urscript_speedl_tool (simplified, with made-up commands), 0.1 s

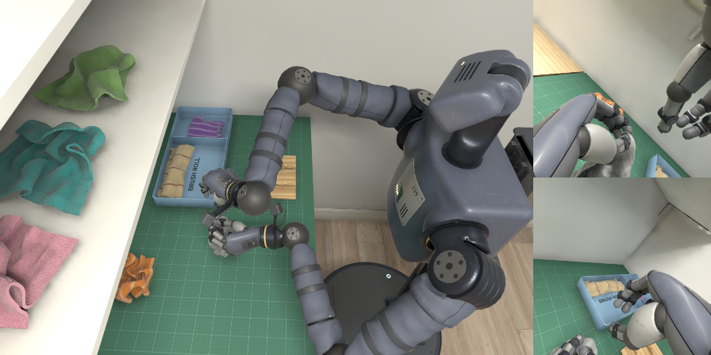R -140 803 583, -22 95 23, -58 -31 75, 20, tips 15 29 124, 23 64 125, 6 64 125, -10 40 66, -21 39 60. L -136 876 548, -69 26 68, 70 0 71, 0, tips 16 -44 122, 24 -55 124, 6 -54 124, -10 -43 56, -22 -42 51. Base. Camera 1840, 0 78 63, 100 0 0

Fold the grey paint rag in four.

right: speedl(in_tool([0.000, 0.000, 0.000, 0.00, 0.00, 0.00]), a=5)
right: rq_move(202)
right: set_thumb([0.000, 0.000, 0.000])
right: set_index([0.000, 0.000, 0.000])
right: set_middle([0.000, 0.000, 0.000])
right: set_ring([0.000, 0.000, 0.000])
right: set_little([0.000, 0.000, 0.000])
left: speedl(in_tool([0.000, 0.000, 0.000, 0.00, 0.00, 0.00]), a=5)
left: rq_move(255)
left: set_thumb([0.000, 0.000, 0.000])
left: set_index([0.000, 0.000, 0.000])
left: set_middle([0.000, 0.000, 0.000])
left: set_ring([0.000, 0.000, 0.000])
left: set_little([0.000, 0.000, 0.000])
set_base([0.000, 0.000, 0.00])
